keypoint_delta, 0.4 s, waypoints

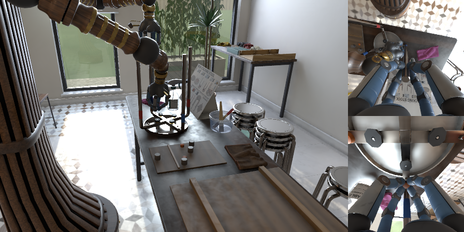R -106 598 1487, -14 97 20, -97 -18 17, 15, tips 0 -17 178, 17 0 179, 0 18 178, -17 0 178. L -138 262 1531, 0 100 0, -94 0 34, 14, tips 0 16 179, 17 0 179, 0 -17 180, -17 0 179. Base. Camera 685, 0 40 92, 100 -1 0

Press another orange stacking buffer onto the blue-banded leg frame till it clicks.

R501505500485497503513502498t500507496i489501494m500488494r511501495 L500500500513500496487500505t499488493i486500492m499518490r517501490 B500500500
